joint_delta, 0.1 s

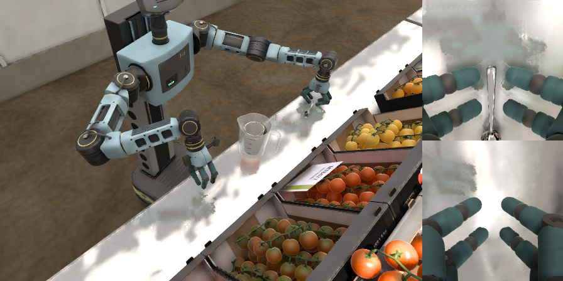R joints 74 72 -62 119 -109 95 -121, 484 -329 77, 34 -15 -93, 89 -26 37, 19, tips 19 -19 131, 19 17 132, -19 16 131, -19 -13 131. L joints 78 21 -36 27 -135 99 -1, 635 344 1, 0 -8 -100, 100 6 0, 20, tips 19 18 109, 19 -18 109, -19 -18 109, -19 18 109. Torso joints 601. Camera 809 -788 907, -37 56 -75, 84 55 0

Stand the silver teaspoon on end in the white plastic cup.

Rt500500500i500500500m500500500 L494502500504501497501501t500500500i500500500m500500500r500500500
